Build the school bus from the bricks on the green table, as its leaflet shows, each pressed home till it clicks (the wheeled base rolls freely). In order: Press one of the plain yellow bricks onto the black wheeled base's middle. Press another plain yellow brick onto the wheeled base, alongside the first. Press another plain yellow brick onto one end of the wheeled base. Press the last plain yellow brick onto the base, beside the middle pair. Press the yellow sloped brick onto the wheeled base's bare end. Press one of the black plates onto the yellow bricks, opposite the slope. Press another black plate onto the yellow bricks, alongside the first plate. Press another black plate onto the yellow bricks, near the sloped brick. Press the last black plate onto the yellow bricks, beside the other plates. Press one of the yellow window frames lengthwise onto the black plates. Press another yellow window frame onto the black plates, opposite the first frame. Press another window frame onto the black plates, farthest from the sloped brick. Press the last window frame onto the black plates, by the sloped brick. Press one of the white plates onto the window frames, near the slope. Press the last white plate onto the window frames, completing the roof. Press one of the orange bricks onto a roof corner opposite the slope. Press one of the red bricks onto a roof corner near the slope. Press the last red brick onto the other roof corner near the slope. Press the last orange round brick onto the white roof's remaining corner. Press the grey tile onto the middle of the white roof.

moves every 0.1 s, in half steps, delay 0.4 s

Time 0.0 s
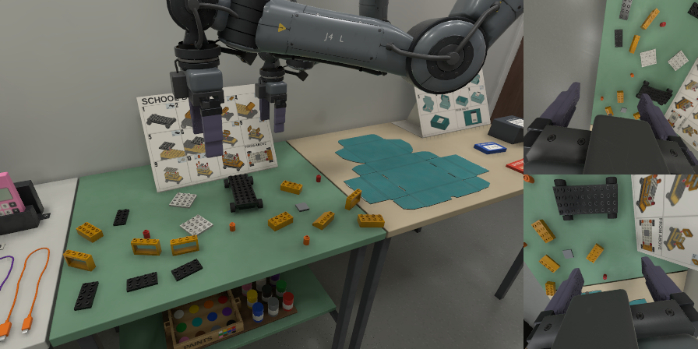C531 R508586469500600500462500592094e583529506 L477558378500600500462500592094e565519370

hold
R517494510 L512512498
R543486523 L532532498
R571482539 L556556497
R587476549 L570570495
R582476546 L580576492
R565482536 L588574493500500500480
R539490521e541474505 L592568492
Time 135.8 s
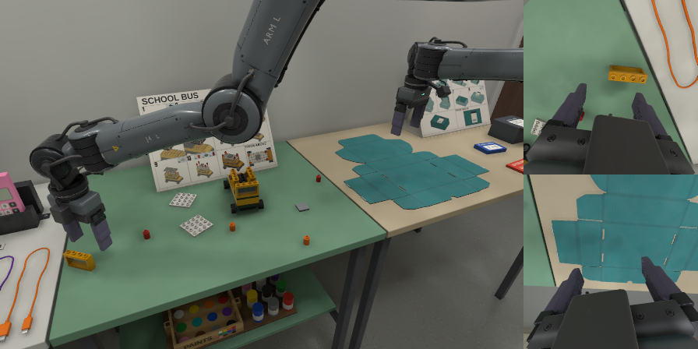C531 R611593477500600500580500560094e662531411 L402622381501600500404501528075e488540377

hold
L498520501500502500500
L498538501
L500536500500502500500
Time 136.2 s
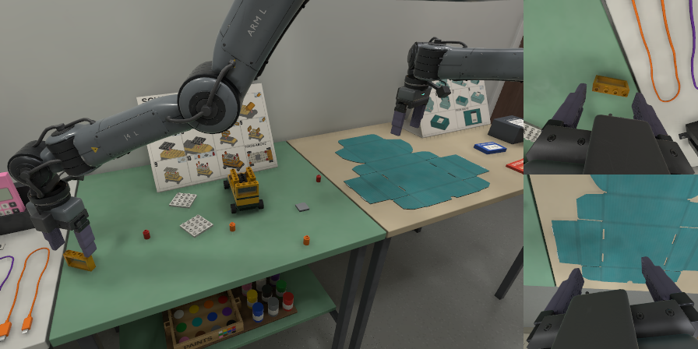C531 R612593477500600500580500560094e662531411 L397623378500600501403500524075e481537376

L500530500
L500520500
L500510500
hold
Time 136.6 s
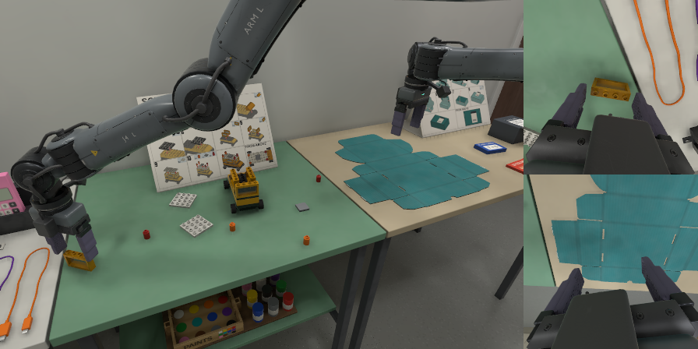C531 R612593477500600500580500560094e662531411 L397628378500600500403500525075e479535376

hold
L500500500500500500478
hold
hold
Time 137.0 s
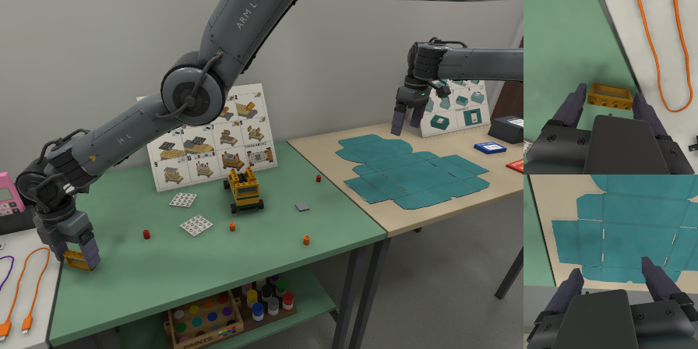C531 R612593477500600500580500560094e662531411 L397632378500600500403500525075e475533376

hold
hold
hold
hold
hold
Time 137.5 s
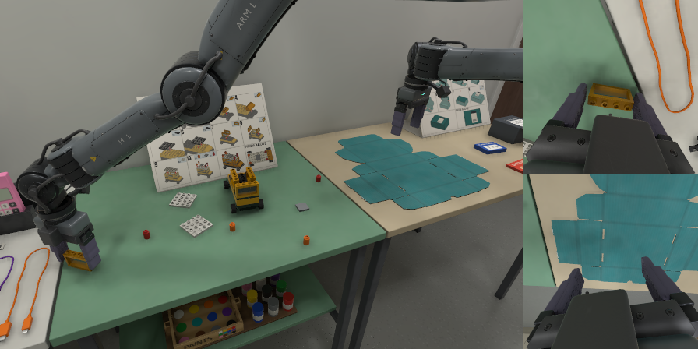C531 R612593477500600500580500560094e662531411 L397632378500600500403500525066e475533376

L500486500
L502470501500502500500
L516460514500516500500
L535456532500532500500
L562462556500556500500
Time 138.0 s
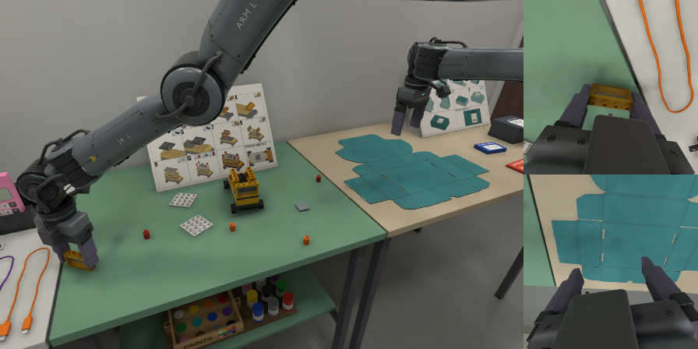C531 R612593477500600500580500560094e662531411 L397632378500600500403500525063e475533376

L581470574500574500500
L592476583499582498500
L592476583499584498500
L590476584500586500500
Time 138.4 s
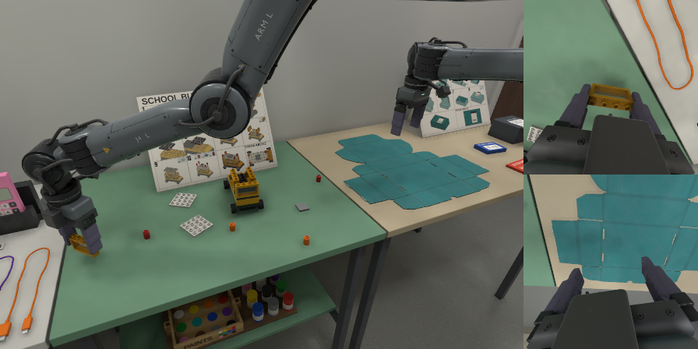C531 R611593477500600500580500560094e662531411 L402623383500600500409499542063e486539377

L590476584500586500500
L590476584499584498500
L590476584499584498500
L590476584501584498500
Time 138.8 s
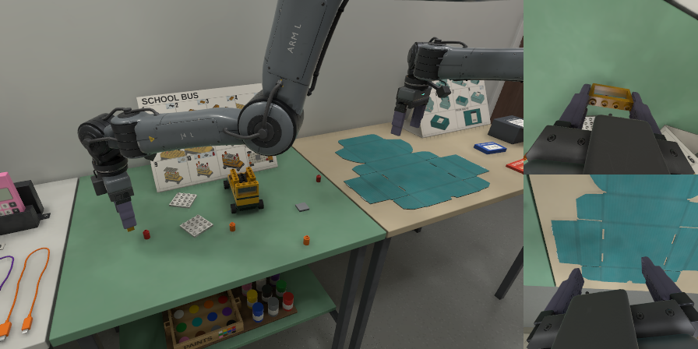C531 R612593477500600500580500560094e662531411 L422617400500600500451500587063e505546375

L592476583501584498500
L590476584500584500500
L590476582500584500500
L590480582499584498500
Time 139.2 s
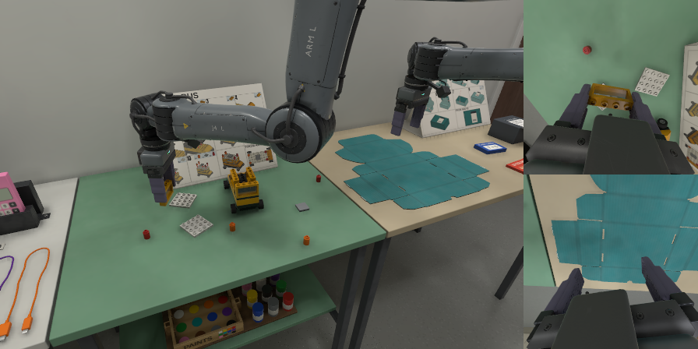C531 R612593477500600500580500560094e662531411 L442611419500600499513501599063e518548372

L590486584499582498500
L586492583501574498500
L579498572501560498500
L559508553500534500500
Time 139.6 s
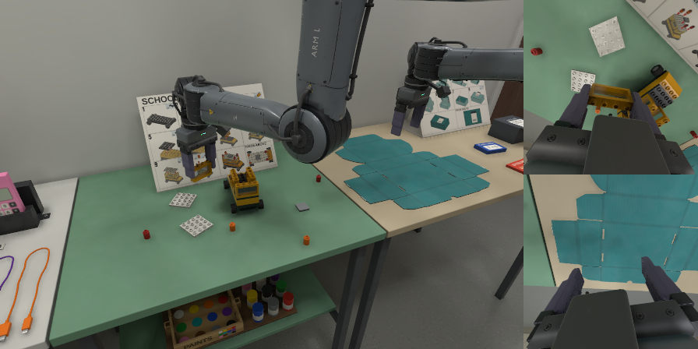C531 R612593477500600500580500560094e662531411 L462606437499600499570501571063e523549372

L535514532500512500500
L514510515
hold
hold
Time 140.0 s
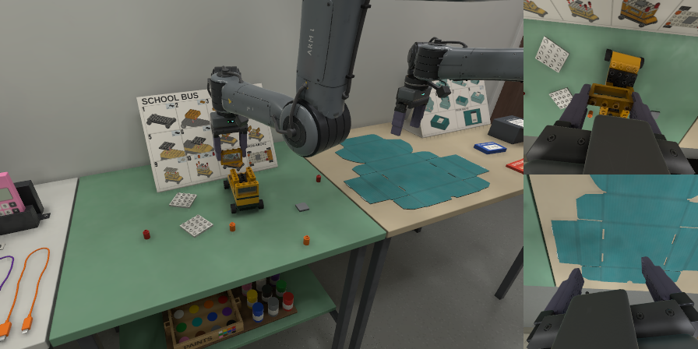C531 R612593477500600500580500560094e662531411 L480604454500600500596500528063e524548377

hold
L502520499
L504540499500498500500
L501542498
L499534498
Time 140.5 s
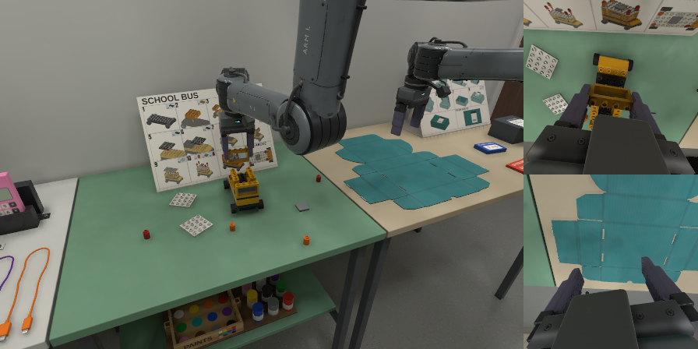C531 R612593477500600500580500560094e662531411 L483606457500600500597500526063e522548378

L500522500e482498501
L500514500e486498502
L498508501
hold
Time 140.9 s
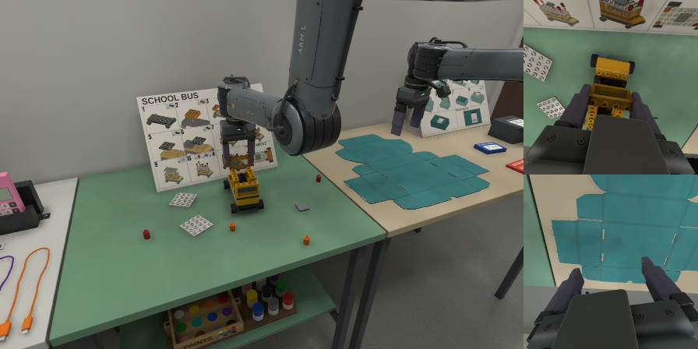C531 R612593477500600500580500560094e662531411 L483613457500600499596500527063e519548377

L501502502
hold
L500502500
L500504500
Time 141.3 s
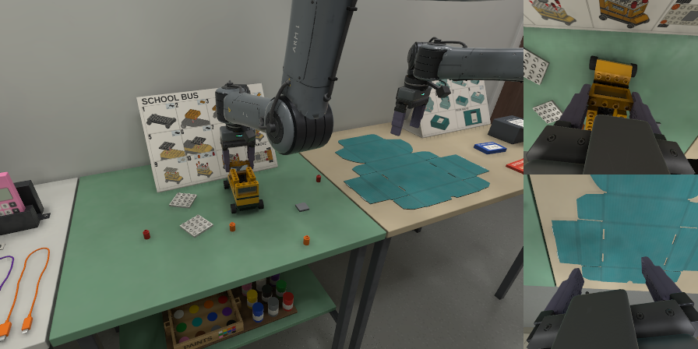C531 R611593477500600500580500560094e662531411 L483617457500600500596500527063e517548377

hold
hold
hold
hold
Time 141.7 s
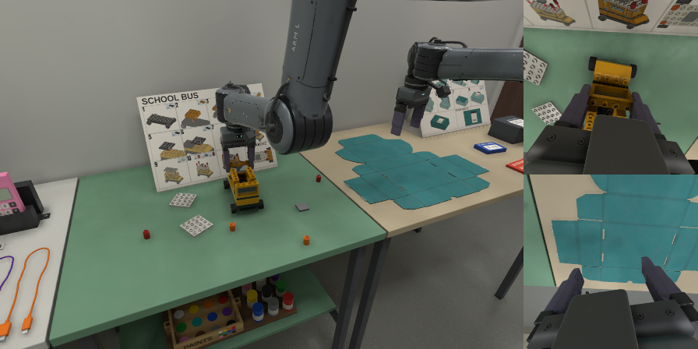C531 R612593477500600500580500560094e662531411 L483617457500600500596500527063e516548377

L499500498
L499498496
hold
L500500500500502500500
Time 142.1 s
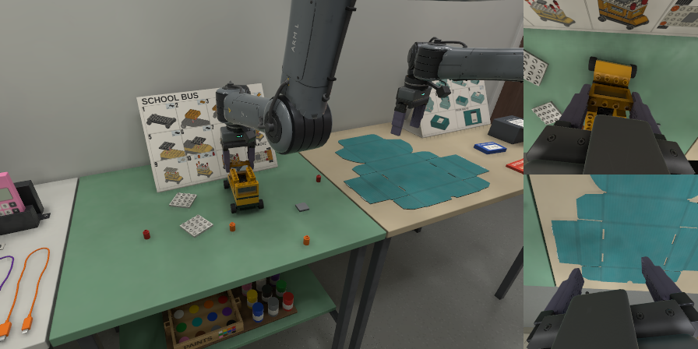C531 R612593477500600500580500560094e662531411 L483617457500600500596500527063e516548377

L500502500
hold
L500502500
hold
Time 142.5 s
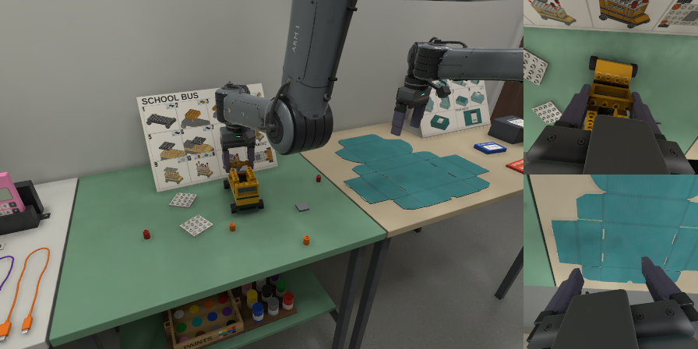C531 R612593477500600500580500560094e662531411 L483617456500600500596500527063e517548376

hold
hold
L499500498
L500498500
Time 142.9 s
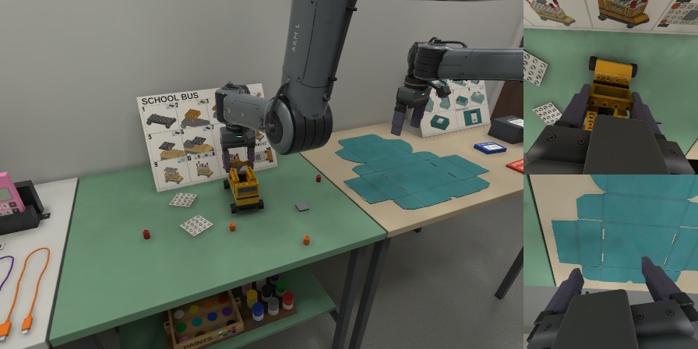C531 R612593477500600500580500560094e662531411 L483617457500600500597500526063e516548377

hold
L501498502500498500500
L501502502
L500504500
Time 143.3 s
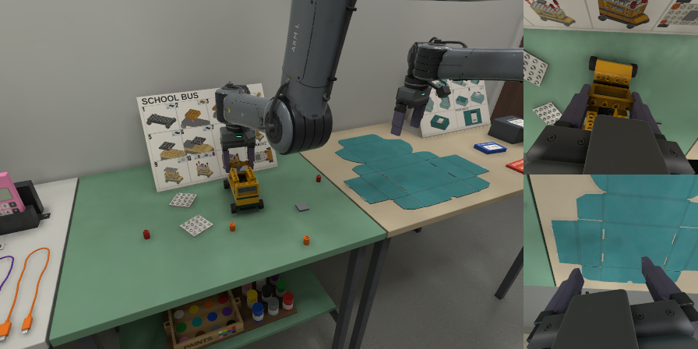C531 R612593477500600500580500560094e662531411 L483617457500600500597500526063e516548376

hold
hold
L500502500
hold
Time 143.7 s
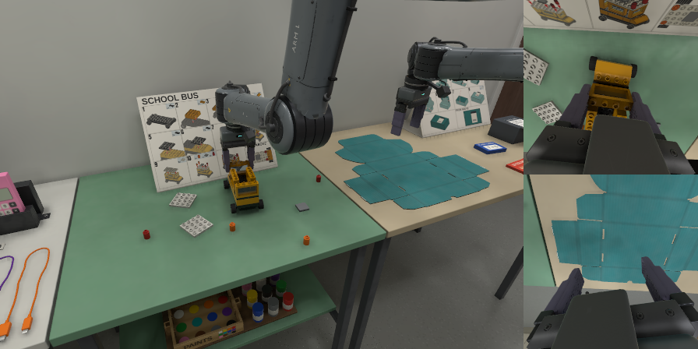C531 R612593477500600500580500560094e662531411 L483617457500600500596500527063e516548377

hold
hold
L500506500
L500512500
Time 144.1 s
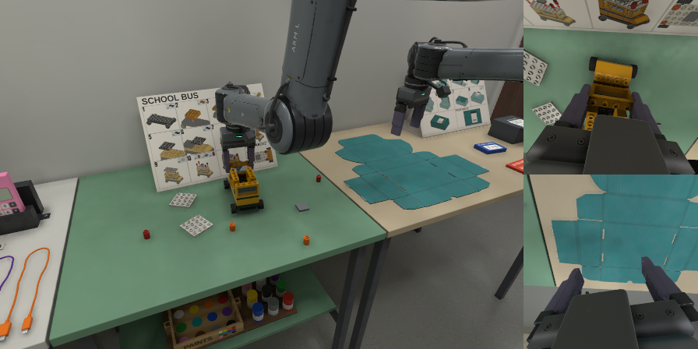C531 R612593477500600500580500560094e662531411 L483617457500600500596500526063e516548377

L499514498
L501516496
L501514496
hold
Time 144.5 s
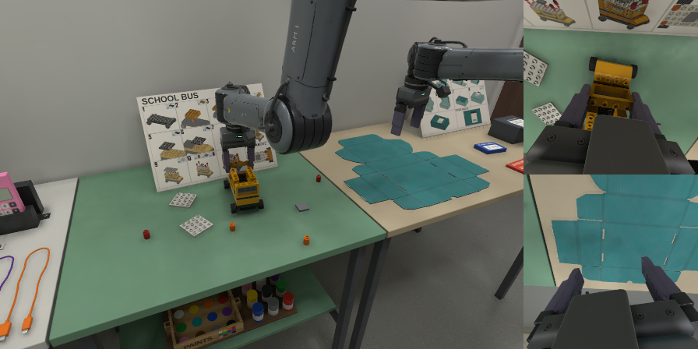C531 R612593477500600500580500560094e662531411 L483617457500600500596500526063e516548377

L502506493
L502502493
L501500496
hold
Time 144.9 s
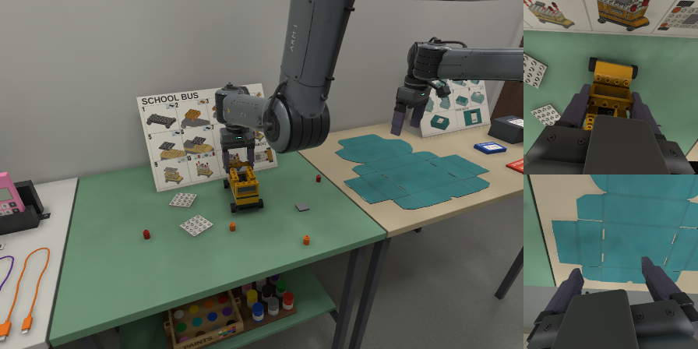C531 R611593477500600500580500560094e662531411 L483618458500600500596500526063e516548377

hold
hold
L500500500500500500510
L500500500500500500509
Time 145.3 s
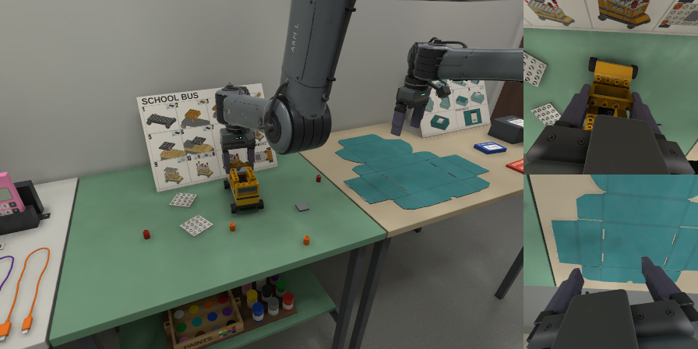C531 R612593477500600500580500560094e662531411 L483618457500600500596500526063e516548377

hold
hold
hold
hold
hold
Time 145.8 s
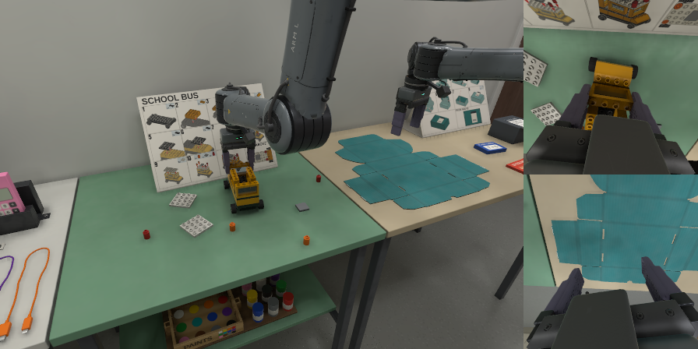C531 R612593477500600500580500560094e662531411 L483618457500600500596500526063e516548377

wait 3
L500474500
L496448499500498500500
L478448493500484500500
L455464485500466500491
L424488472500442500500
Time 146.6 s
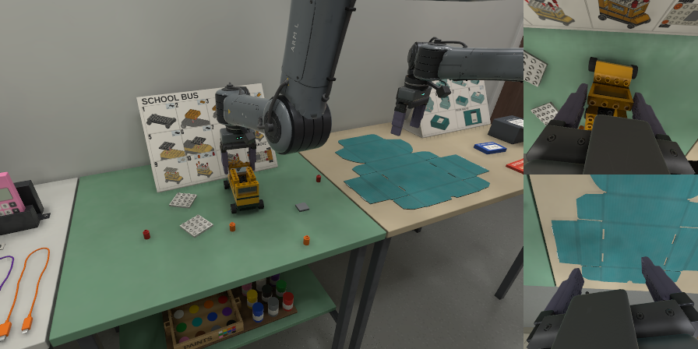C531 R612593477500600500580500560094e662531411 L483618457500600500596500527072e516548377

L400510466500422500500
L393534464498414501500
L398552467499416502500
L409560468501422502500
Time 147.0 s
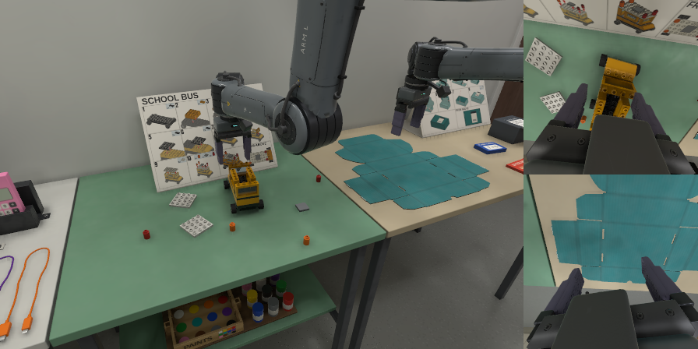C531 R612593477500600500580500560094e662531411 L478608455500600500592500539072e521548378

L418560470501430502500
L438546477501452502500
L457530486501476502500
L480516493
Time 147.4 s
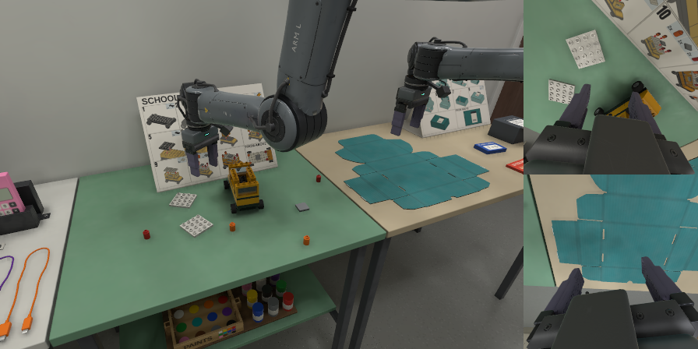C531 R611593477500600500580500560094e662531411 L456615448501600499552500585063e513547380

hold
hold
hold
L500520500
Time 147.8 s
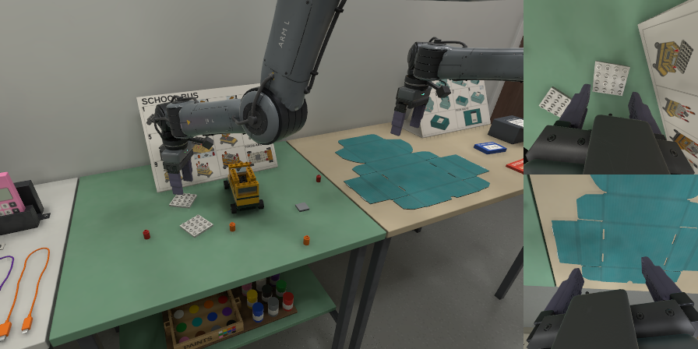C531 R612593477500600500580500560094e662531411 L442625442500600500517500599063e506545383

L500540500
L501540502
L501530502
L500520500
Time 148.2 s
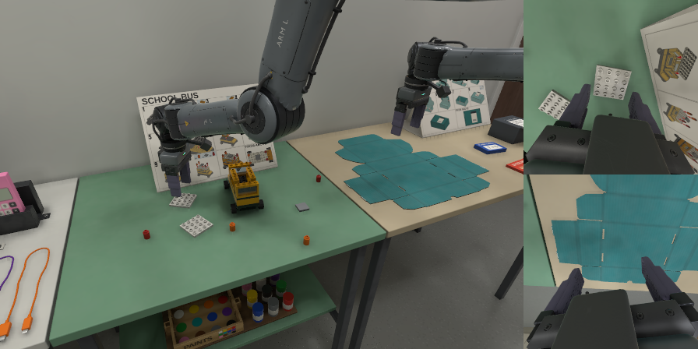C531 R612593477500600500580500560094e662531411 L441625442500600500517500599063e505545383

L500512500
hold
hold
L499500498500500500484
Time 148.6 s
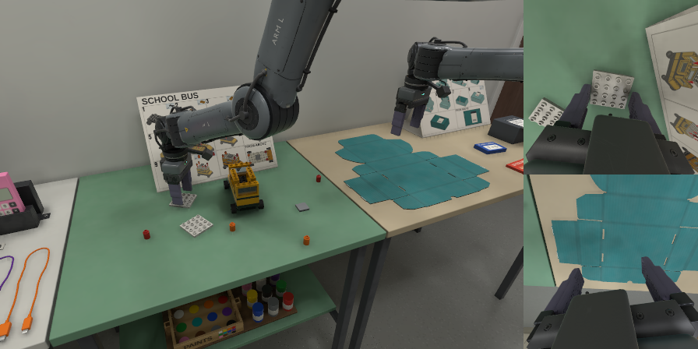C531 R612593477500600500580500560094e662531411 L441633442500600500517500599063e503544385

hold
hold
hold
hold
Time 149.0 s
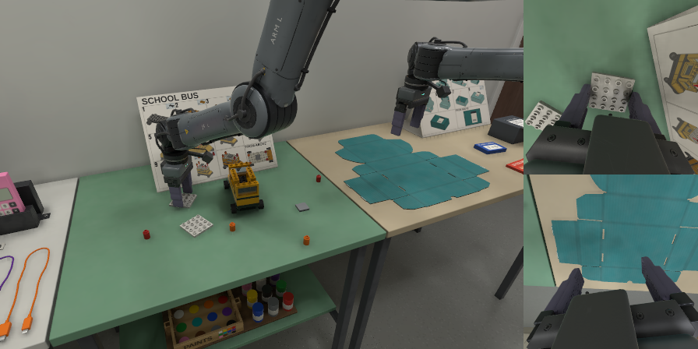C531 R612593477500600500580500560094e662531411 L441635442500600500517500599063e502544386

hold
hold
hold
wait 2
L500484500
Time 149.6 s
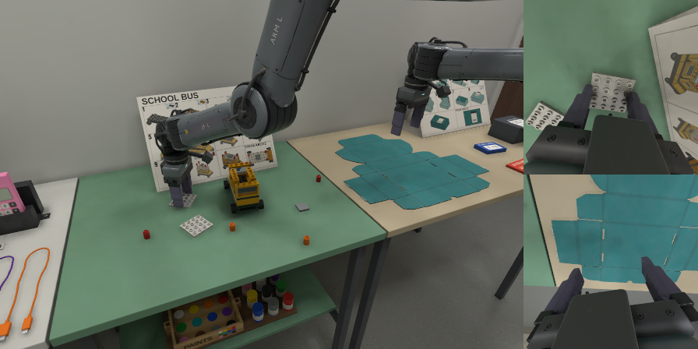C531 R612593477500600500580500560094e662531411 L441635442500600500517500599057e502544385

L504466501500504500500
L518450504500522500500
L537436509500542500500
L564426514500560500500
L588424518499576498500
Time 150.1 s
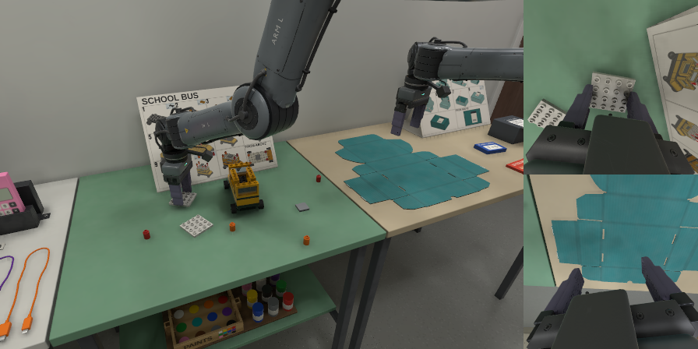C531 R612593477500600500580500560094e662531411 L441632442500600500517500599056e503544385

L600430519498582499500
L605442522498582501500
L607464524499578498500
L605486522499570498500
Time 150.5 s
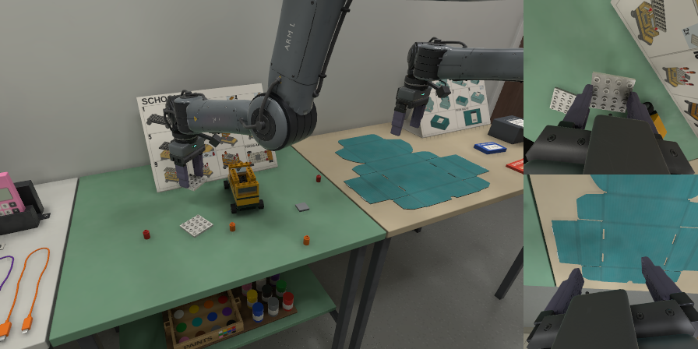C531 R611593477500600500580500560094e662531411 L452618444499600500551500586056e510547379

L581504516499548498500
L552510509499524498500
L526508506
L509504502500502500500
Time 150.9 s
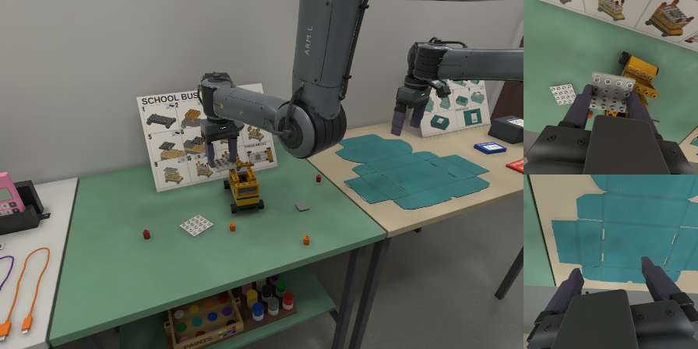C531 R612593477500600500580500560094e662531411 L475607449500600500591500542056e522548376

hold
hold
L500504500
L499508498
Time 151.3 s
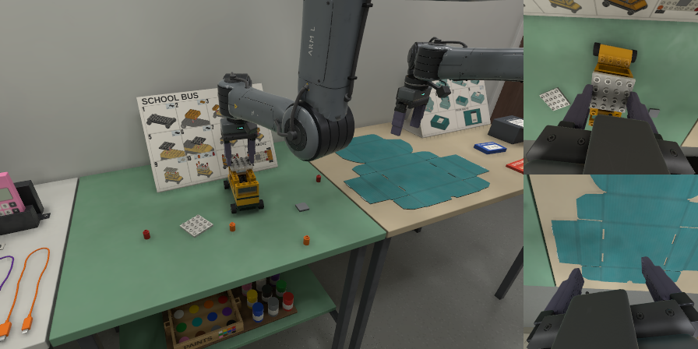C531 R612593477500600500580500560094e662531411 L485608451500600500597500526056e524548373

L499508498
hold
L500502500
L500504500
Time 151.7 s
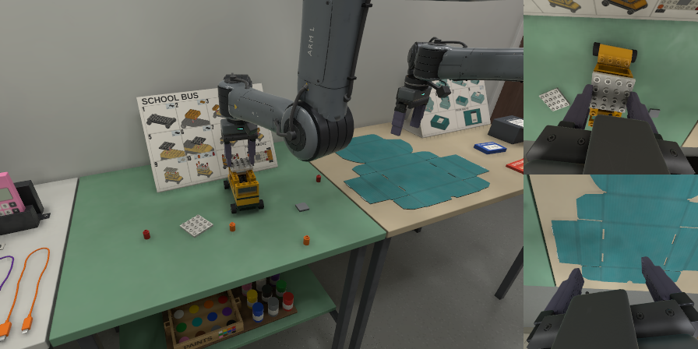C531 R612593477500600500580500560094e662531411 L485609451500600500597500525056e524548373

hold
L500504500500500500500
hold
L499504498
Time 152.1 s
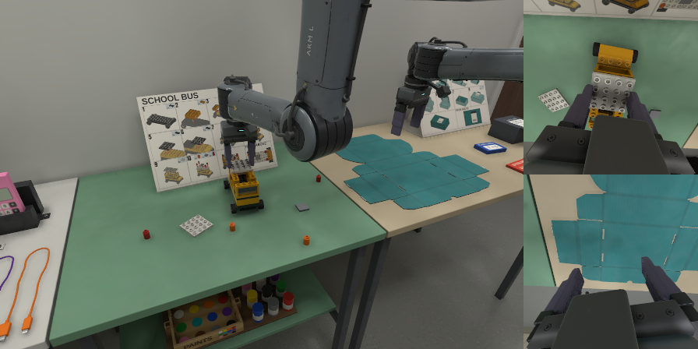C531 R612593477500600500580500560094e662531411 L485610451500600500597500526056e524548372

hold
hold
L499512498
L499518498
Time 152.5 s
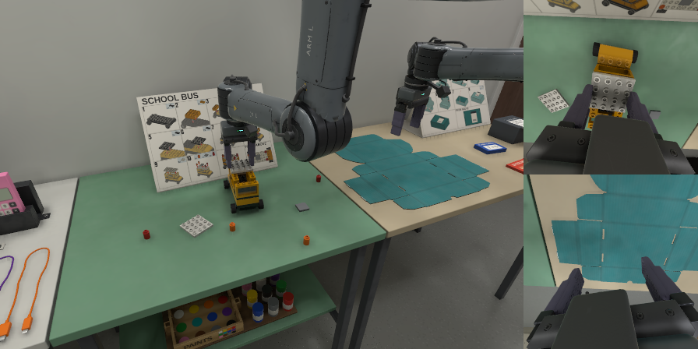C531 R612593477500600500580500560094e662531411 L485610451500600500597500526056e524548372

L501524496
L502530491
hold
hold
L503514489
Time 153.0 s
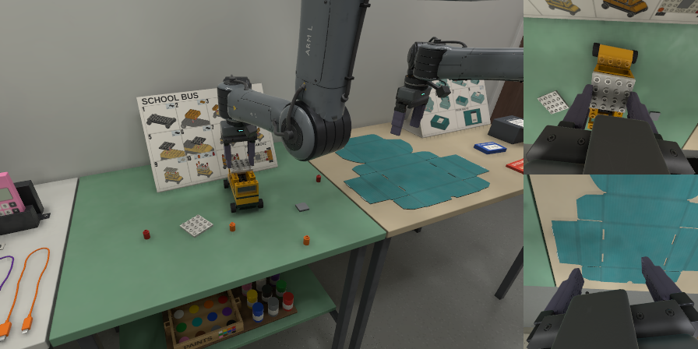C531 R611593477500600500580500560094e662531411 L484610452500600501597500526056e523548373

L503504489
L502502491
hold
hold
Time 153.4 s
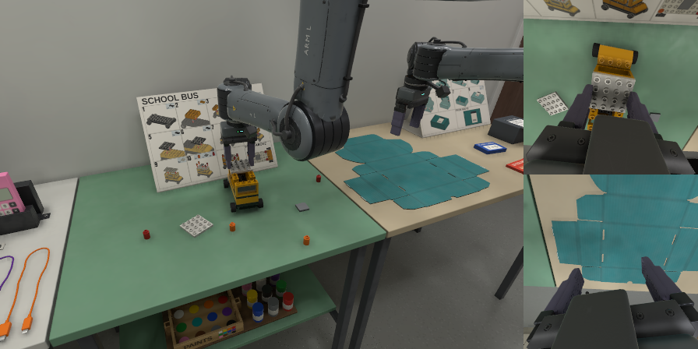C531 R611593477500600500580500560094e661531411 L484611452500600501597500526056e523548373

hold
hold
L500502500500500500510
L500502500498500501506
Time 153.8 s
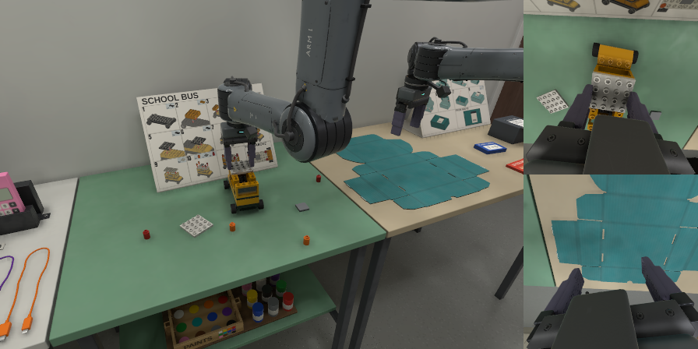C531 R612593477500600500580500560094e662531411 L485611451500600500597500526056e523549372

hold
L500502500500500500500
hold
hold
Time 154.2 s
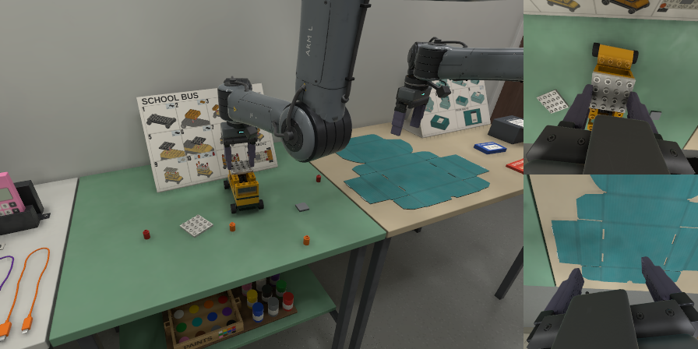C531 R612593477500600500580500560094e662531411 L485611451500600500597500526056e523548372

hold
hold
hold
hold
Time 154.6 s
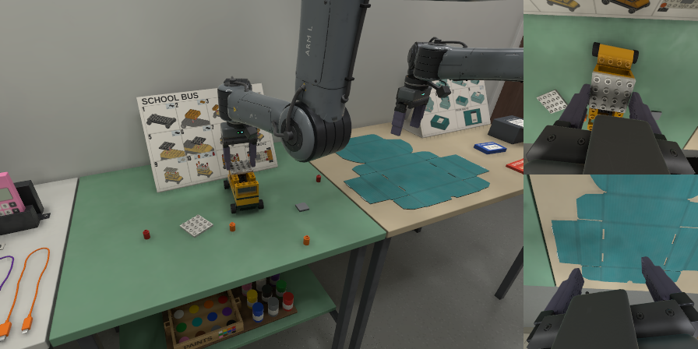C531 R612593477500600500580500560094e662531411 L485611451500600500597500526063e523548372

L500494500
L497486497500502500500
L490476486500510500500
L478472471500524500500
L459482447500540500500e524500504
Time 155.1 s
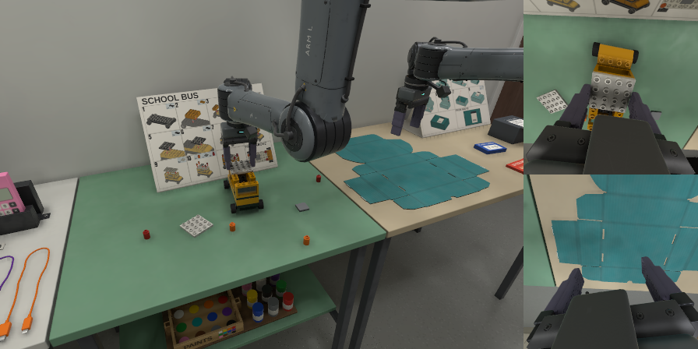C531 R612593477500600500580500560094e662531411 L485611451500600500597500526062e523548372

L445498425498552501500e517500502
L442512420498556501500
L445522423500554500500
L448542429500556500500
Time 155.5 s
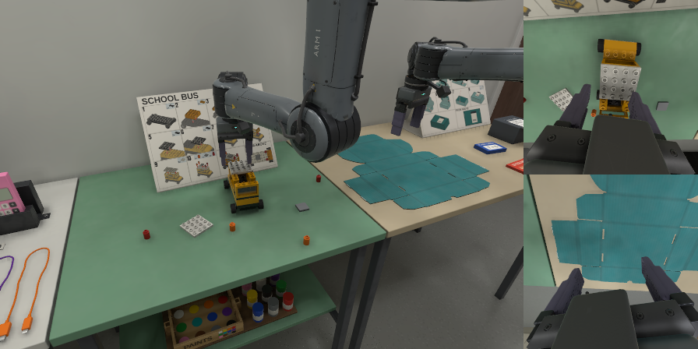C531 R612593477500600500580500560094e662531411 L481606446500600500599500512062e527548373

L449560431500558500500
L450562435500556500500
L456556443500550500500
L468544459500530500500
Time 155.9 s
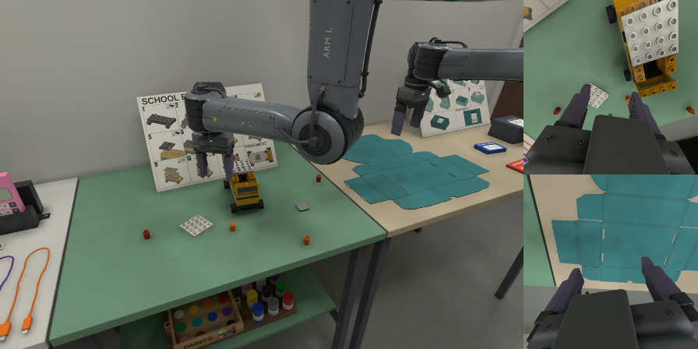C531 R612593477500600500580500560094e662531411 L469609429500600500596500471062e529548372

L480530472501512502500
L493514487
L497504497500500500500
hold
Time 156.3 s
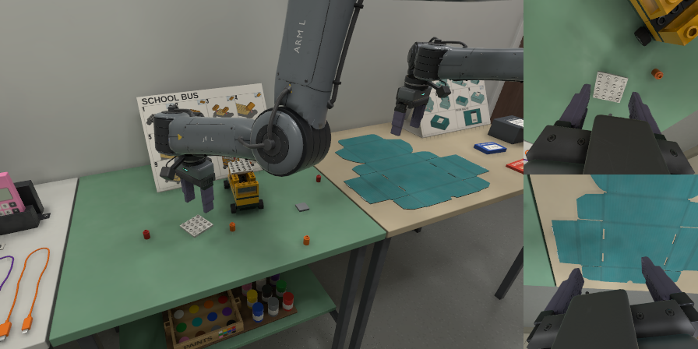C531 R611593477500600500580500560094e662531411 L458623416500600500577500436062e512547358

hold
L501520502
L501538502
L500540500
